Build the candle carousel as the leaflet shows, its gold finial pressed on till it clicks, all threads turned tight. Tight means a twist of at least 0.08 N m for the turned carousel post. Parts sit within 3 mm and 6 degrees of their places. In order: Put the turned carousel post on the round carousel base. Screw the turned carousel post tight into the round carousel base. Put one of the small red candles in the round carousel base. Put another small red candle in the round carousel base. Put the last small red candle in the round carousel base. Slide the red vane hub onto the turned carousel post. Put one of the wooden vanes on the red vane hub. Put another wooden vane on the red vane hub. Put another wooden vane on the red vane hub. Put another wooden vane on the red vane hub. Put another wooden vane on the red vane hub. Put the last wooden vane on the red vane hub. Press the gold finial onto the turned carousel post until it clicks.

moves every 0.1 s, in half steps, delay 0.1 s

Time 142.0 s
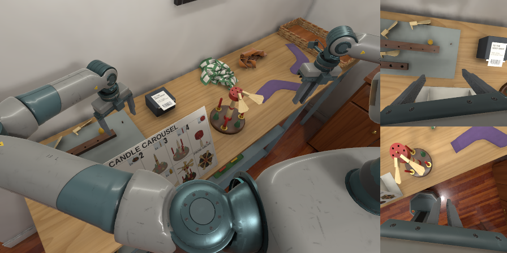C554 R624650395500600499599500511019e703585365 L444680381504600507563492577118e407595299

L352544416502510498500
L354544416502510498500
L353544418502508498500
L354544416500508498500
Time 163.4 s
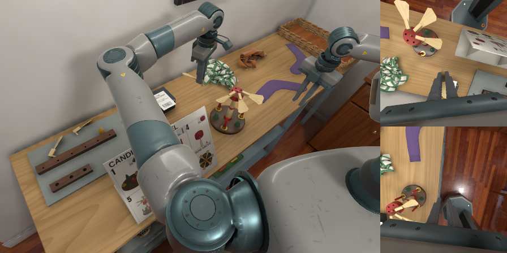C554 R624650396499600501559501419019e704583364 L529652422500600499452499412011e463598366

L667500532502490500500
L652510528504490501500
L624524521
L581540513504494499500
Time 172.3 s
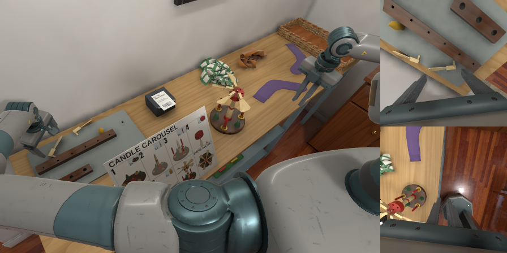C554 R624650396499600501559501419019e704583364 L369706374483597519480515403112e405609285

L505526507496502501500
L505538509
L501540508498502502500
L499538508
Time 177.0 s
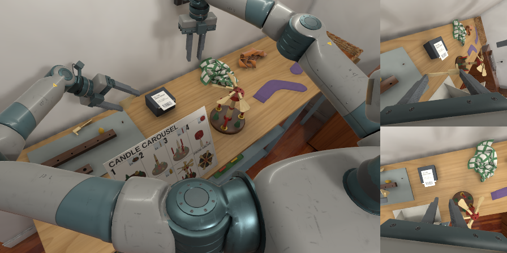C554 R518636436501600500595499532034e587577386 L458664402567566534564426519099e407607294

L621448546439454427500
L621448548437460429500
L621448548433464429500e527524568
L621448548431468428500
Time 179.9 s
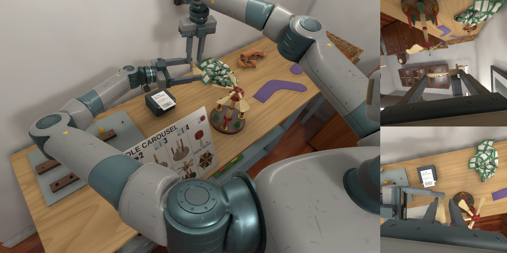C554 R518639436501600500595499532034e588579386 L521641428594504533467500594099e425623328

hold
hold
R503500496500498500466
hold
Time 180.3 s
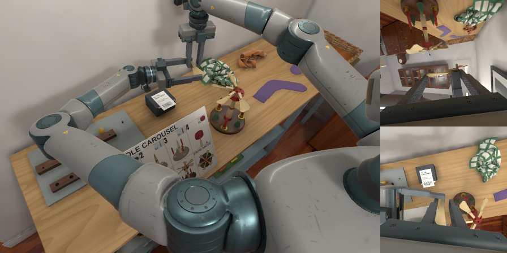C554 R518643436500600500595499532034e589581387 L521641428594504533467500594099e425623328

R504498499500500500500
hold
hold
hold
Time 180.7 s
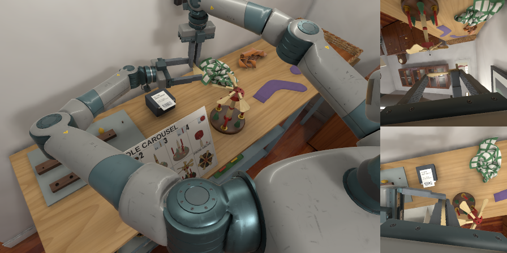C554 R518644436500600500595500533011e588581387 L522641428595504532468500595099e425623328

L503498496500500500521
hold
hold
L502498498
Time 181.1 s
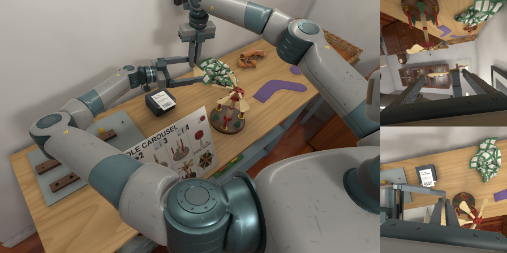C554 R518643436500600500595500532011e589581387 L522641428595504532468500595120e425623328

L491498495
L468496486
L433500475503498506500
L396508462506498517497
R515500492500496500500 L369528454513494536500
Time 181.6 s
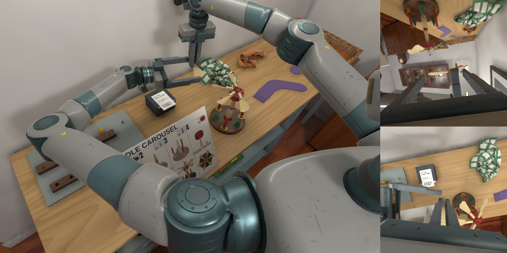C554 R518643436500600500595500532011e589581387 L517641427594505532468500595120e423622326

R536502489500488500500 L354552448522492561500
R569506483500474500500 L347570450530490581500
R606512476500460502500 L345580451534490593500
R635516469498450502500 L343584453531494599500
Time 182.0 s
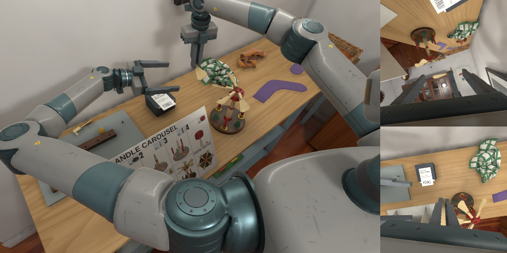C554 R522644435501600501593499537011e595581389 L495648420589525538466481592117e414613313

R652518464498442502500 L339584452529500601500
R659520460498440500500 L335582452523506602500
R659520458498438500500 L331582449517510603500e482442451
R659520458496438497500 L329580447510514604500e487454458
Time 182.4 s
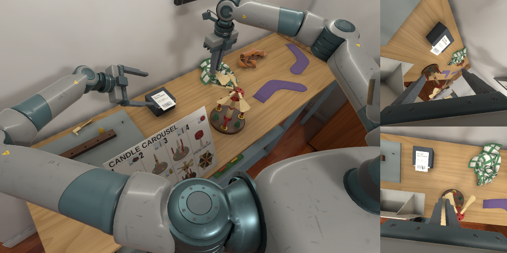C554 R544647430500600502578499562011e622582395 L470661413565560547483451586117e408602299

R659520460496438497500 L327576447506518606500e492466471
R648528465496444499500 L328574445498522605500e495480479
R623538470498452500500 L328572445490524604500e499486496
R590550478498466500500 L326570443482526603500
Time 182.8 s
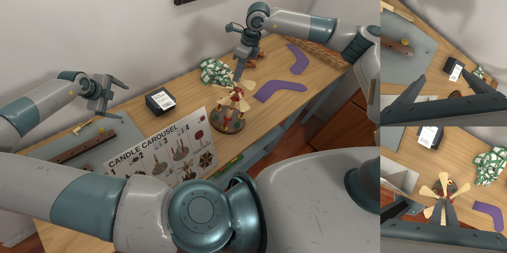C554 R568651424500600501553499585011e648585393 L443674404528584547521447582117e405596292

R552556487 L326568443478526602500
R525550493498490500500 L330570457475526594500
R508532497500496500500 L341572485477522580500e513516554
L367578515482514558500e520522575
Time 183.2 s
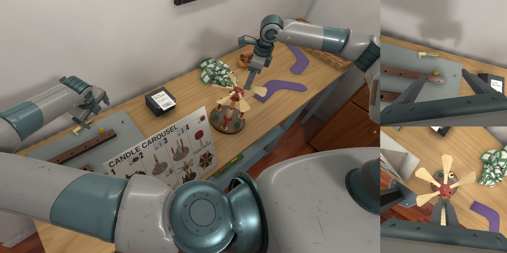C554 R579659422500600500540500592011e659590391 L415686396486592538555476580117e405595292

L402584536489508535500e525532584
R504500497500500500500 L438586538e526536578
L466584532e524540564
L483568518e520532549
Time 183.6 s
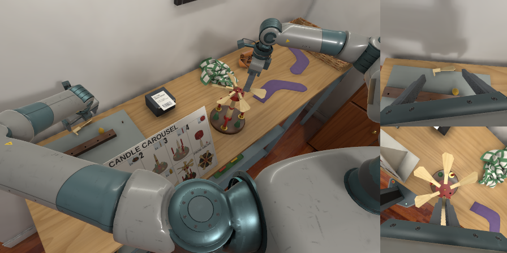C554 R579661422500600500539500592011e659591391 L397699400466588532564497577117e408599303

L495542507
hold
hold
hold
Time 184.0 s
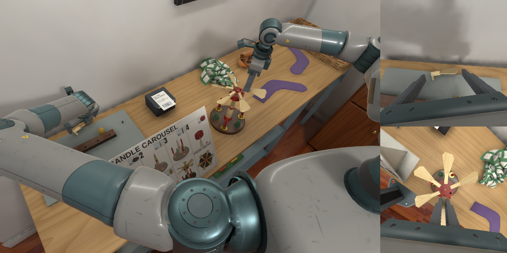C554 R579661422500600500539500592011e659591391 L394708402465588532564498577117e411603308

hold
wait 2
R500498500
hold
hold
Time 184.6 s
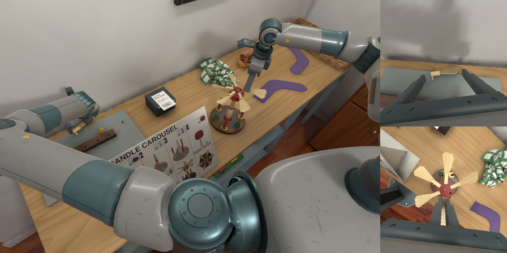C554 R579661422500600500539500592011e659591391 L394708402465588532564497577117e411603308

hold
hold
R502510498502496498500 L496510503
R504520499503492496500 L489524511500498502500
R504530499 L486534514
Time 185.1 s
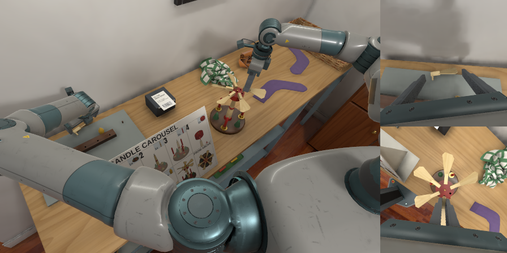C554 R579661422500600501539499592011e659591391 L394709403465588532564497577117e411603308

R502528498500494498500 L486536516
R502520498 L486532512
L489530511
L491518505
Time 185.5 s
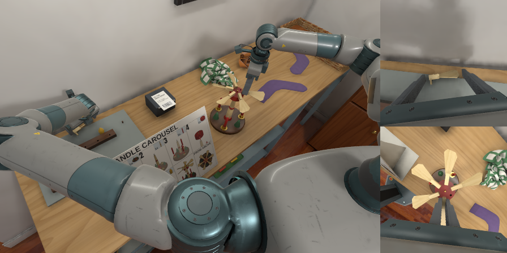C554 R579666422502600501536499593011e658593392 L391715405464588532563498578117e413607313

L496510501
hold
R502498498 L502498498500500500478
hold
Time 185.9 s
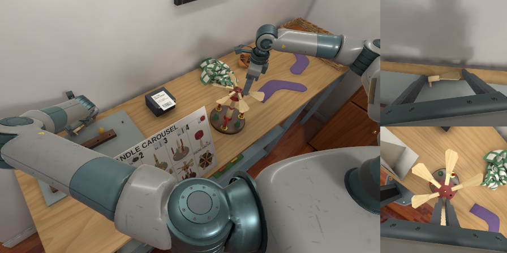C554 R579666422502600501536499593011e658593392 L390717406464588532563498578117e414608314

L502496498
hold
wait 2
R503506496500504500500 L511478491
R501512496500512500500 L520454483
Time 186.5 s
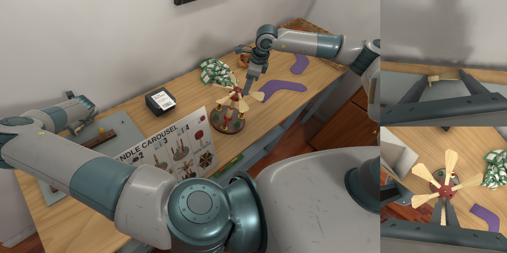C554 R579666422502600501536499593011e658593392 L390717406464588532563498578099e414608314

R497514490500530500500 L535424464
R494508485502550500500 L548402446e470450436
R490502481502568500500 L568384440500508498500e468442423
R486502480500576502500e487498504 L586376443503518494500
